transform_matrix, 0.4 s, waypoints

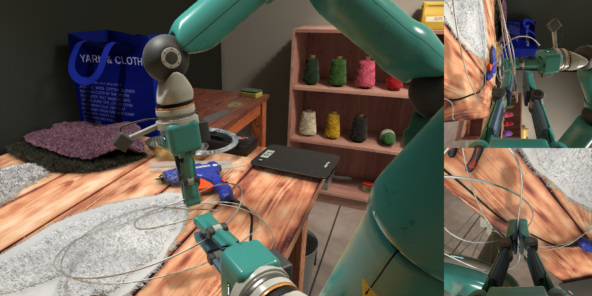R 531 -109 135, -11 12 -99, 32 -94 -15, 1. L 507 31 158, 42 -91 0, 0 0 100, 14. Camera 504 452 446, -5 -93 -37, -100 6 -2
right matrix: 0.941 0.320 -0.114 0.531 0.333 -0.936 0.119 -0.109 -0.068 -0.150 -0.986 0.135; gripper: 0.001
left matrix: 0.908 0.000 0.418 0.507 0.418 0.004 -0.908 0.031 -0.002 1.000 0.003 0.158; gripper: 0.014

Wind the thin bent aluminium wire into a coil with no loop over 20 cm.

right matrix: 0.750 0.651 -0.115 0.555 0.661 -0.740 0.124 -0.119 -0.004 -0.169 -0.986 0.137; gripper: 0.000
left matrix: 0.887 -0.001 0.461 0.503 0.461 0.003 -0.887 0.030 -0.001 1.000 0.003 0.164
